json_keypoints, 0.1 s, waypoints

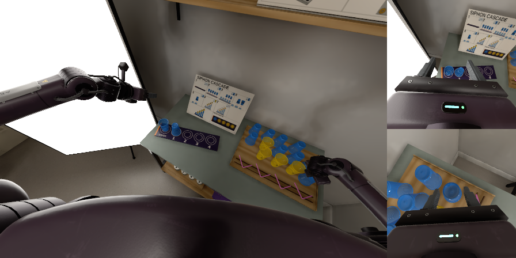R 365 -620 862, 7 -58 -81, -99 -12 0, 60. L 597 276 1148, 72 -22 -66, -30 -96 0, 77. Base. Camera 126 6 1563, 56 5 -83, 9 -100 0
{"right": {"points": [356.0, -550.8, 959.9, 404.2, -615.2, 862.4, 325.2, -624.6, 862.0]}, "left": {"points": [510.6, 301.9, 1227.2, 582.2, 229.0, 1147.7, 611.0, 322.1, 1147.9]}, "base": [0.0, 0.0, 0.000]}

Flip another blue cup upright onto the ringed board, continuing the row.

{"right": {"points": [356.5, -550.7, 952.0, 404.2, -615.0, 854.1, 325.2, -624.7, 854.4]}, "left": {"points": [511.2, 302.3, 1227.5, 582.3, 229.1, 1147.8, 611.1, 322.1, 1147.6]}, "base": [0.0, -0.2, 0.000]}
